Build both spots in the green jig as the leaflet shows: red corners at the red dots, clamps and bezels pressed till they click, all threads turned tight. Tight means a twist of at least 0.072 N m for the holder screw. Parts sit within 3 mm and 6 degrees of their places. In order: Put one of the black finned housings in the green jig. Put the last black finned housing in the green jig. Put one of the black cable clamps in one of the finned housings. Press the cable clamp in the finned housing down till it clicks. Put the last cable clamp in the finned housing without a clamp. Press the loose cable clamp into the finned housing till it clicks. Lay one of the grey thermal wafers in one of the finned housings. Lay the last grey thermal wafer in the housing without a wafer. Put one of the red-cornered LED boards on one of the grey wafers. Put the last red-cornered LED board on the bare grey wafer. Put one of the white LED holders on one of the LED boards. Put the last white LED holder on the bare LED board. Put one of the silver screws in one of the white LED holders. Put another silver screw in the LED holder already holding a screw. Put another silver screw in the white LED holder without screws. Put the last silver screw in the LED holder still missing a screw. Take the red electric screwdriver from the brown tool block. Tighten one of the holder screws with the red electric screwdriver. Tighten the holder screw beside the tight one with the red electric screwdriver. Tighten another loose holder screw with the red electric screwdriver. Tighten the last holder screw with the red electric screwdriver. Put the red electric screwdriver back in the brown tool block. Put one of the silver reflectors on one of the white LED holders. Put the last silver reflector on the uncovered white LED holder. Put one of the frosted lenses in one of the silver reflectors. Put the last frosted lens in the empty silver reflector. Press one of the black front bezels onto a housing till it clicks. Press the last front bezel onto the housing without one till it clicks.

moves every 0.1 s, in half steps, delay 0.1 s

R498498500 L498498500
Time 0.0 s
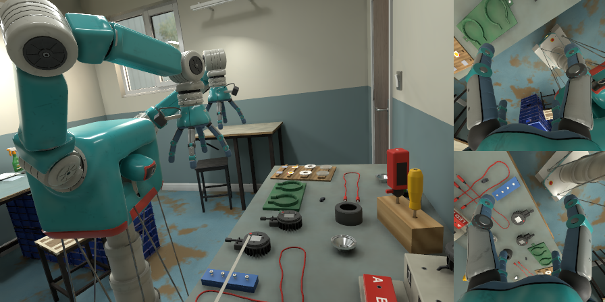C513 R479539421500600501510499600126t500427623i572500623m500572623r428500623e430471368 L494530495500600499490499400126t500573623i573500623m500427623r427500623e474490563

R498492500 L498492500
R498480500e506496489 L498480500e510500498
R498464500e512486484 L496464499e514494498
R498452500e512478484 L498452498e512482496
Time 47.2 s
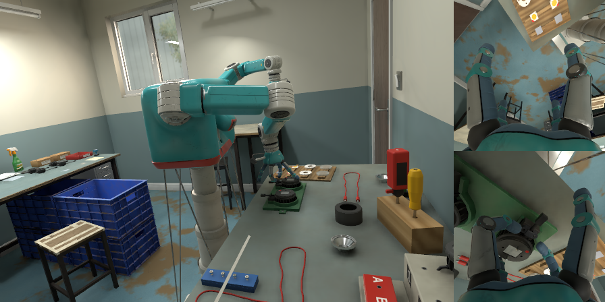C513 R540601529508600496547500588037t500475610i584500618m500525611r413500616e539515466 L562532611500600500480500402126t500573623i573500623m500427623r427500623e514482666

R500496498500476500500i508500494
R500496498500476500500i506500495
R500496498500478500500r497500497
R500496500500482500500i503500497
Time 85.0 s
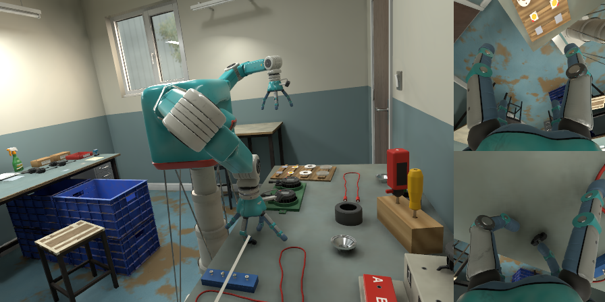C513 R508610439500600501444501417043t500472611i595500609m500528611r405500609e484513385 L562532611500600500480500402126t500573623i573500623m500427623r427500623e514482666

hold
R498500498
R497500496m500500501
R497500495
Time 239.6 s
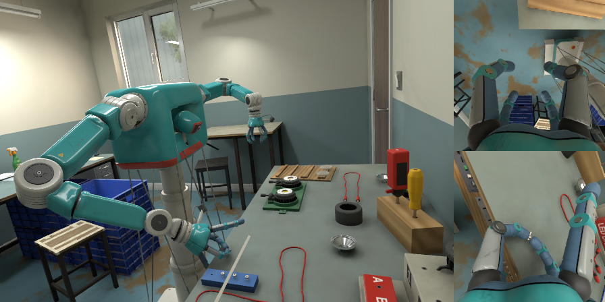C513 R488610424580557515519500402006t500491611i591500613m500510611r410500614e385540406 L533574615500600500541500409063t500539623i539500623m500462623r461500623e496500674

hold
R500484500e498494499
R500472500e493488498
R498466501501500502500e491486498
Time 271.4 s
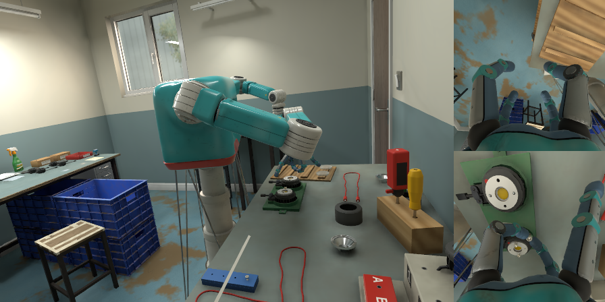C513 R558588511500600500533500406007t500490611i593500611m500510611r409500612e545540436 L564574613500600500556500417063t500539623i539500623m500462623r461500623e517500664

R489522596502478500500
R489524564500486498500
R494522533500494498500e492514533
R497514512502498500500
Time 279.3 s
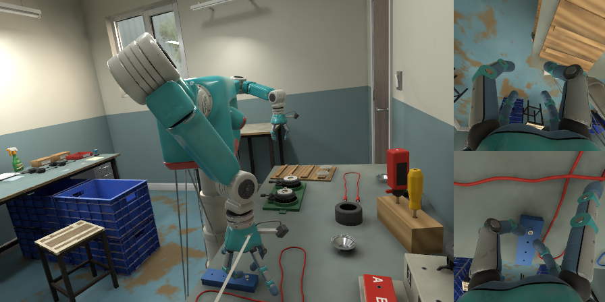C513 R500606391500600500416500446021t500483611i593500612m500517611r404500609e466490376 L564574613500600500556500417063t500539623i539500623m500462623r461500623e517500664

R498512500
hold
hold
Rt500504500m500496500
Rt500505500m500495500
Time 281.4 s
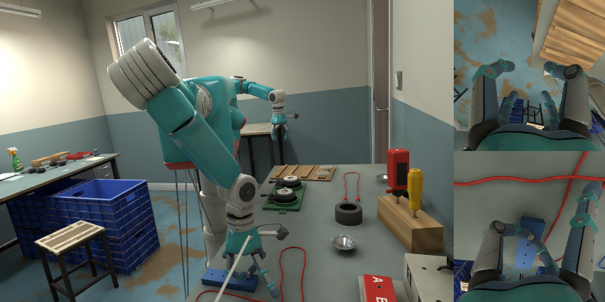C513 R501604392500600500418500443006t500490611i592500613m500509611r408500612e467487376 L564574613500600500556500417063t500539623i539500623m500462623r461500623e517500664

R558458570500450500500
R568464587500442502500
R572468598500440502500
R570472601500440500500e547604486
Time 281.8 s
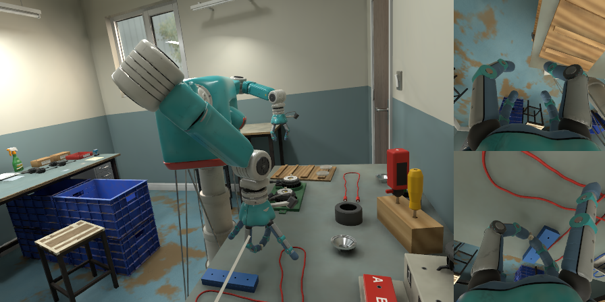C513 R511596406500600500440500420006t500490611i591500613m500509611r409500613e469493375 L564574613500600500556500417063t500539623i539500623m500462623r461500623e517500665

R566476603500444500500
R563478605500448500500
R559480608500450500500
R555484610500452500500
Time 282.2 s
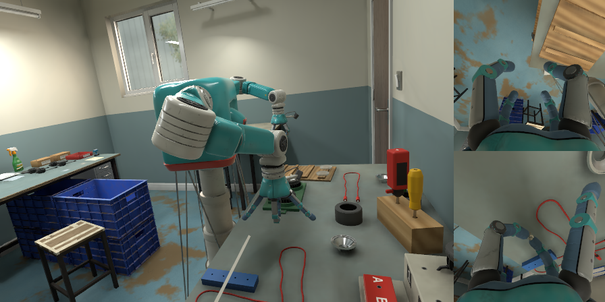C513 R526591428500600500479500402006t500490611i591500613m500509611r409500613e482517374 L564574613500600500556500417063t500539623i539500623m500462623r461500623e517500665

R553486613500456500500
R550488615500460500500e623564574
R544488616500464500500t500501499
R540490618502468500500
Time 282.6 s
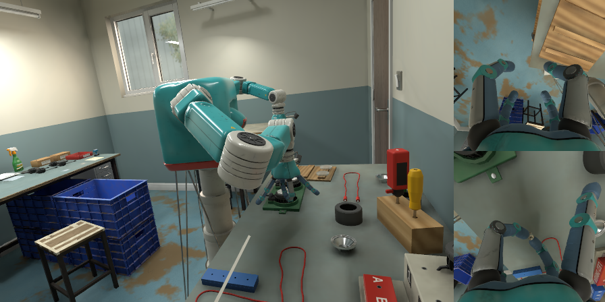C513 R539588456500600500516500401006t500490611i591500613m500509611r409500613e515538391 L564574613500600500556500417063t500539623i539500623m500462623r461500623e517500664

R534494621502472500500e603522603
R532494621500476500500t500501500e599500605
R528496622500480500500e585498611
R522500622502482500500e566508615
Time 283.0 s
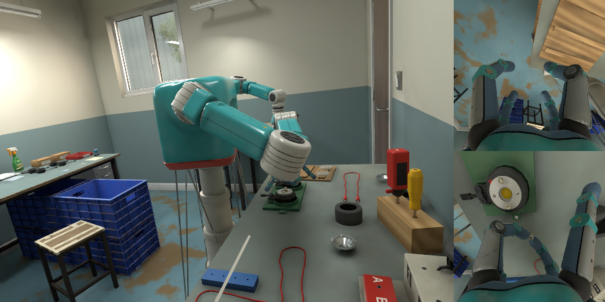C513 R545587479500600500534500406006t500490610i592500613m500509611r409500613e531541408 L564574613500600500556500417063t500539623i539500623m500462623r461500623e517500664

R518504623502486500500
R514508621502490500500
R509516610500494500500
R507522594500496498500
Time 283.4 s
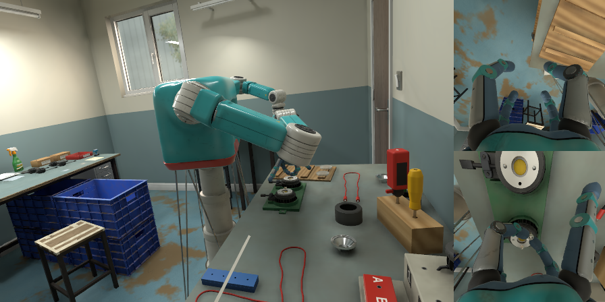C513 R550589508499600500545500411006t500490611i592500613m500509611r409500613e545542439 L564574613500600500556500417063t500539623i539500623m500462623r461500623e517500664

R503524562502498498500
R502522532
R499514510
hold
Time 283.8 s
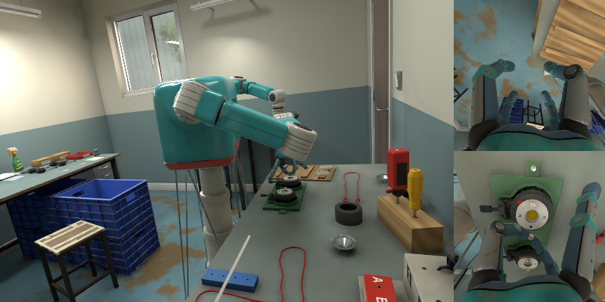C513 R551594520500600500546500411006t500490611i592500613m500509611r409500613e545544448 L564574613500600500556500417063t500539623i539500623m500462623r461500623e517500664

hold
hold
hold
hold
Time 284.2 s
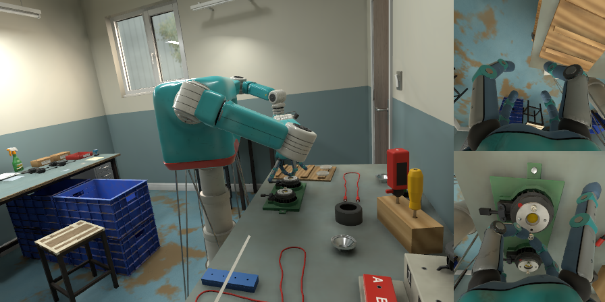C513 R551594520500600500546500411006t500490611i592500613m500509611r409500613e545544447 L564574613500600500556500417063t500539623i539500623m500462623r461500623e517500664

hold
R500502496503500494500
R499506494509500489500
R497510494509500491500
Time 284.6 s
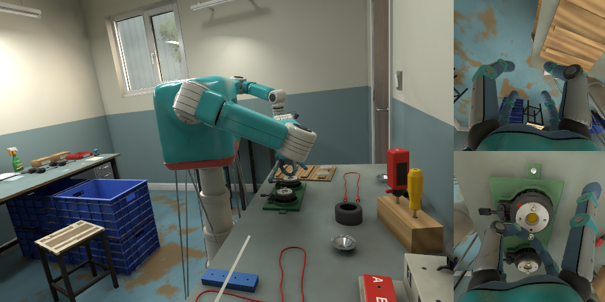C513 R551595520502600501546500411006t500490611i592500613m500509611r409500613e545544447 L564574613500600500556500417063t500539623i539500623m500462623r461500623e517500664

R498510496505500493500
R498510498
R498510500
R498506500502500500500
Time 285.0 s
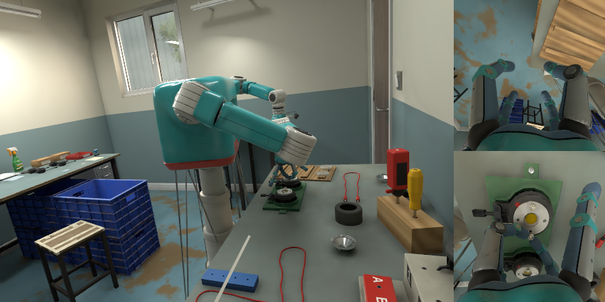C513 R551597519507600506546502411006t500490611i592500613m500509611r409500613e543546443 L564574613500600500556500417063t500539623i539500623m500462623r461500623e517500664

hold
R500498500
Rt500503501i505500496m500498501r495500495
Rt500504501m500496501
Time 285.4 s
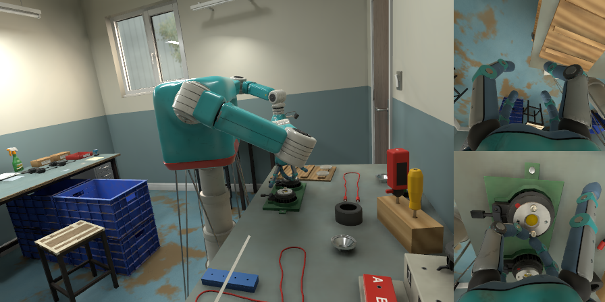C513 R551598519507600506546503411004t500491610i592500613m500509610r409500613e543547443 L564574613500600500556500417063t500539623i539500623m500462623r461500623e517500664

Rt500504501
Rt500501499m500499499
Rt500501499i501500499m500499499r497500497
Rt500500499r498500499
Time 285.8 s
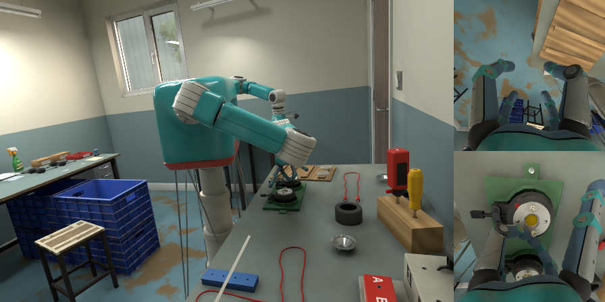C513 R551598519507600506546503411000t500494612i595500610m500506612r408500612e543547443 L564574613500600500556500417063t500539623i539500623m500462623r461500623e517500664

Rt500499501i499500500m500501501r499500500
Rt500498501m500502501
Rt500496500m500504500
Rt500495500m500505500
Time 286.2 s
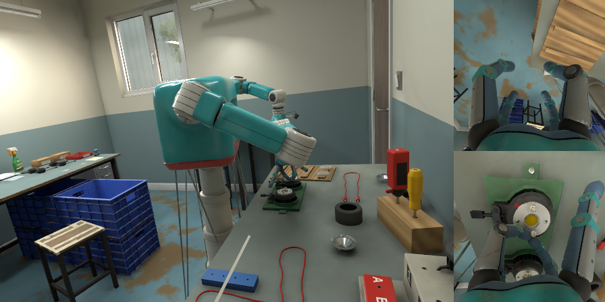C513 R551598519507600506546502411001t500493612i592500612m500507612r408500612e543547443 L564574613500600500556500417063t500539623i539500623m500462623r461500623e517500664

Rt500491500i504500497m500509500r498500498
Ri504500497m500508500r496500497
Rt500495500
Ri503500497
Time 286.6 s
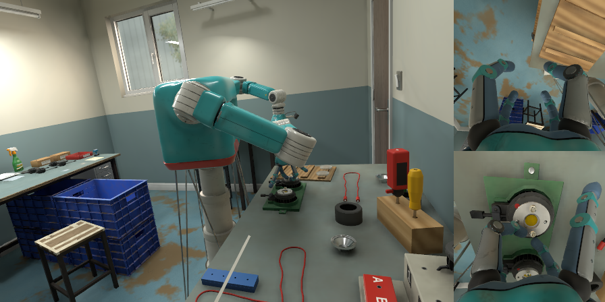C513 R551598519507600506546502411015t500485612i592500612m500514611r409500613e543547443 L564574613500600500556500417063t500539623i539500623m500462623r461500623e517500664

Ri502500498m500501500r497500497
Ri502500498r497500497
Rr497500497
hold
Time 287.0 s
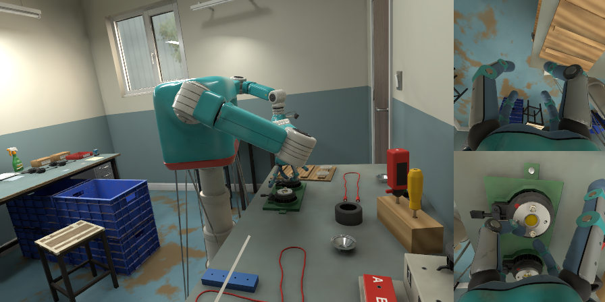C513 R551598519507600506546502411020t500483612i596500609m500517611r407500612e543547443 L564574613500600500556500417063t500539623i539500623m500462623r461500623e517500664

hold
R498484500
R498470500500496500500t500496500m500503500
R500476500500484500500
R502488500498472502500m500503500
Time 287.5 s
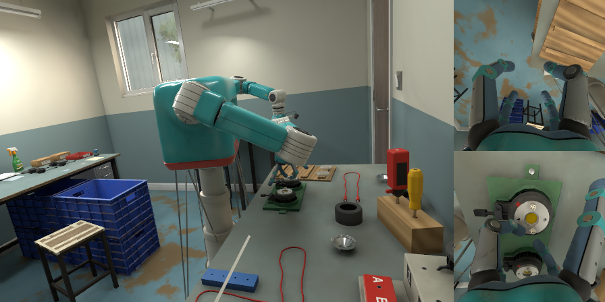C513 R551596519507600506547502412021t500483612i596500609m500517611r407500612e544545443 L564574613500600500556500417063t500539623i539500623m500462623r461500623e517500664

R500496500496454502500
R500498500496440502500
R500498500496432502500
R500498502496428502500
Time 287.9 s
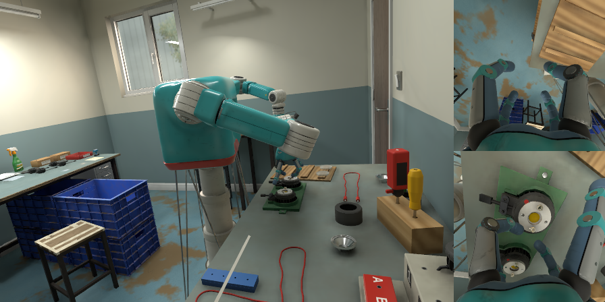C513 R551595519504600506573502431027t500479611i596500609m500520611r407500611e546541443 L564574613500600500556500417063t500539623i539500623m500462623r461500623e517500664

R500498502496426502500e509480509
R500498502494426503500
R500498500494426501500
R498496500496426500500
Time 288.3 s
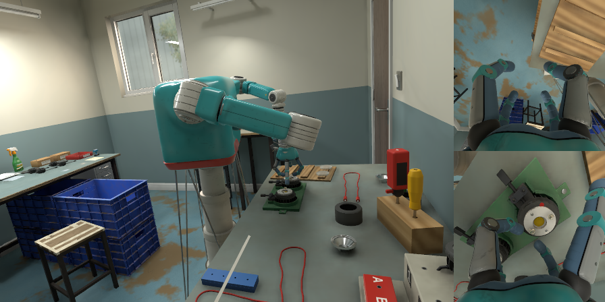C513 R551595519500600503599501486027t500479611i596500609m500520611r407500611e549534445 L564574613500600500556500417063t500539623i539500623m500462623r461500623e517500664

R500496502496432500500
R500498502496440498500
R498498500498454498500
R498498500498470500500
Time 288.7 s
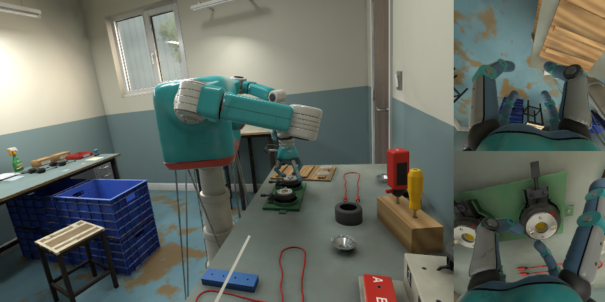C513 R551595519500600501596500529027t500479611i596500609m500520611r407500611e551530447 L564574613500600500556500417063t500539623i539500623m500462623r461500623e517500664

R500498500500486500500
R498498500500496500500
hold
hold
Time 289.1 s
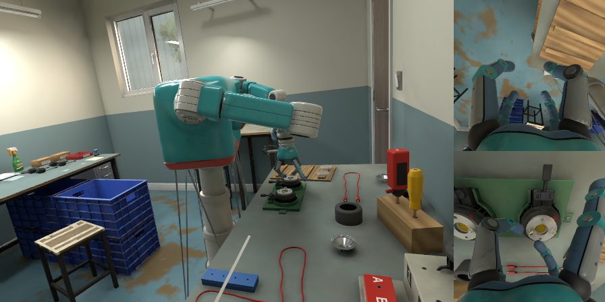C513 R551595519500600500590500543027t500479611i596500609m500520611r407500611e551529447 L564574613500600500556500417063t500539623i539500623m500462623r461500623e517500664

hold
R500506500
R500516500e496516500
R500518500e494518501
R498514500
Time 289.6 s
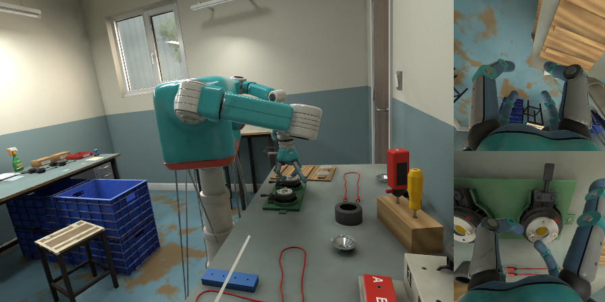C513 R551598519500600500591500542027t500479611i596500609m500520611r407500611e550532448 L564574613500600500556500417063t500539623i539500623m500462623r461500623e517500665

R498508500
hold
hold
Rt500505500m500496500
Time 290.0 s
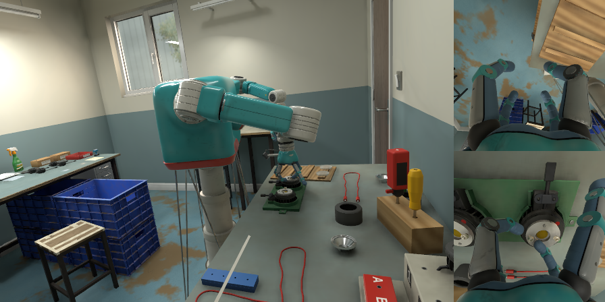C513 R551599520500600500591500542027t500479611i596500609m500520611r407500611e550532448 L564574613500600500556500417063t500539623i539500623m500462623r461500623e517500664

Rt500506500m500495500
hold
Rt500505499m500495500
Rt500504499m500495500
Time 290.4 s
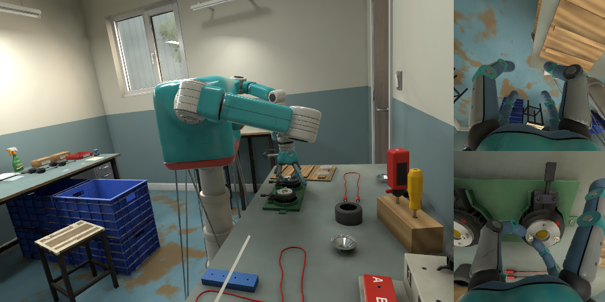C513 R551599519500600500591500542016t500486611i596500609m500515611r407500611e550532448 L564574613500600500556500417063t500539623i539500623m500462623r461500623e517500664

Rt500504500
Rt500499500m500495500
Rm500496500
Rt500501499m500499500
Rt500503499i498500502m500499499r498500498
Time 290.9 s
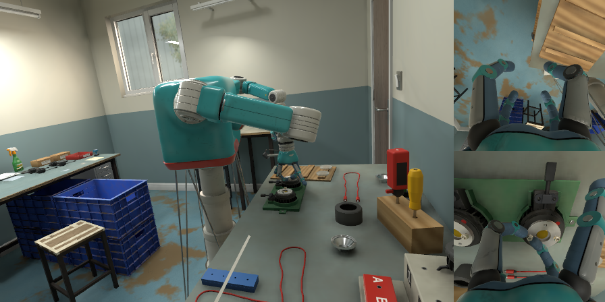C513 R551599519500600500591500542010t500486611i596500609m500510611r407500611e550532448 L564574613500600500556500417063t500539623i539500623m500462623r461500623e517500664

Ri496500503r499500499
Ri495500504
Rt500501500r499500499
Ri498500502r499500499
hold
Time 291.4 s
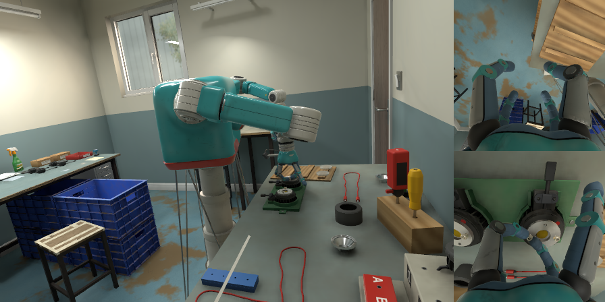C513 R551599519500600500591500542007t500490611i592500612m500510611r409500613e550532448 L564574613500600500556500417063t500539623i539500623m500462623r461500623e517500664

Rt500501500i498500501
Ri499500500m500498499
Rr498500498
Ri501500500
Rr498500498
Ri499500501m500499500r498500499
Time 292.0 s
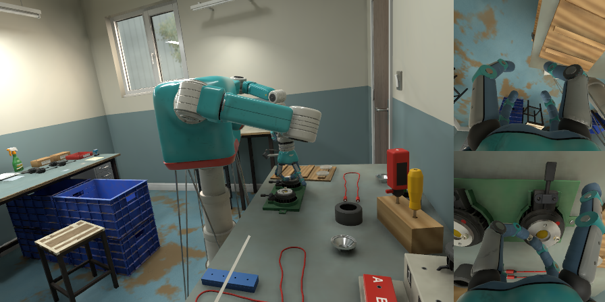C513 R551599519500600500591500542007t500490611i591500613m500510611r411500614e550532448 L564574613500600500556500417063t500539623i539500623m500462623r461500623e517500664

Rt500499500i498500501m500501500r498500499
Rt500497500m500503500
Rt500496500m500504500
Rt500495500m500505500
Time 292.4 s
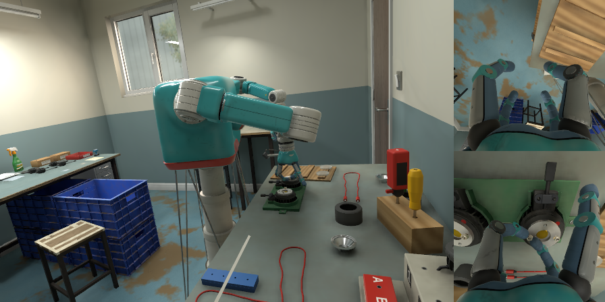C513 R551599519500600500591500542010t500488611i589500614m500512611r410500614e550532448 L564574613500600500556500417063t500539623i539500623m500462623r461500623e517500664

Rt500496500i504500497r496500497
Ri505500496
Ri505500496
Ri504500497r496500497
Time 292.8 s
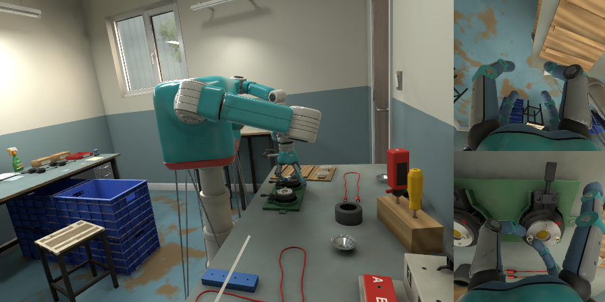C513 R551599519500600500591500542018t500484611i594500610m500516611r407500612e550532448 L564574613500600500556500417063t500539623i539500623m500462623r461500623e517500664

Ri503500498m500501501r497500497
Rr497500497
Rr497500497
Rr498500498
Rm500501500
R500496500m500502501
R500480500r498500498
R500464500m500501500
